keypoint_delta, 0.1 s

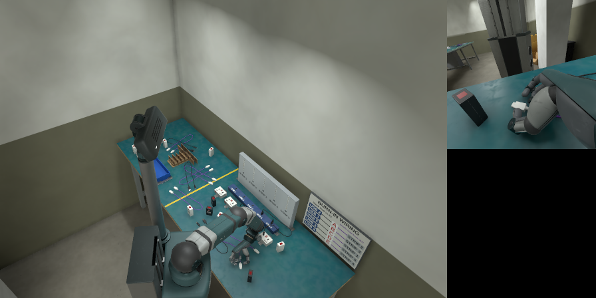R 111 1608 907, 7 64 -76, -100 0 -9, 18, tips 17 24 107, 17 70 108, 6 44 73. Base. Camera 1617, 1 65 76, 100 -1 0

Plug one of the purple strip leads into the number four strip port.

R498502501497499501506499501t500500501i500500500m500500501 B500500500
